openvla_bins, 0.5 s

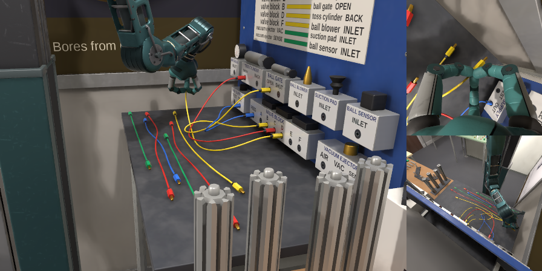R -58 -157 1292, 6 60 80, 90 -38 22, 1, tips 0 -10 137, 5 3 134, -9 5 137. Base. Camera 375, 1 -94 -34

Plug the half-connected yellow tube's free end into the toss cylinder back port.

146 105 76 133 200 148 11 128 131 125 125 126 124 131 126 124 128 128 128
